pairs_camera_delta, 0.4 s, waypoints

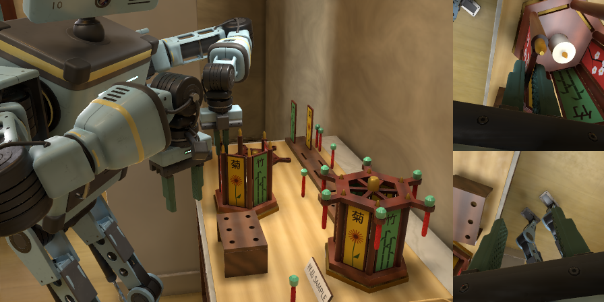R -80 92 837, 3 92 40, -75 28 -60, 52. L -13 -3 1221, 3 91 40, 98 -10 15, 10. Base. Camera 683, -3 -92 -40

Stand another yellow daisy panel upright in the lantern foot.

R: position x=+0 y=+0 z=+0 | L: position x=+20 y=-67 z=-2 grip=+16 | base forward=+0 left=+0 turn_left=+0.0
